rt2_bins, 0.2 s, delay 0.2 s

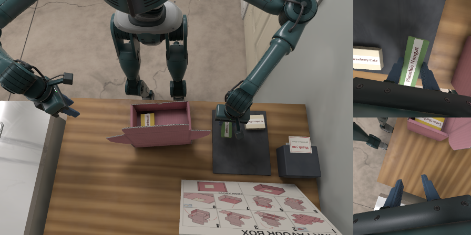R 468 -183 220, -2 19 -98, 80 59 10, 41. L 450 345 65, 2 0 -100, -7 -100 0, 37. Base. Camera 724 186 920, -32 -4 -95, -5 100 -3

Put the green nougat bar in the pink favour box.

0 128 128 128 128 128 128 160 126 96 139 127 129 135 174 128 128 128
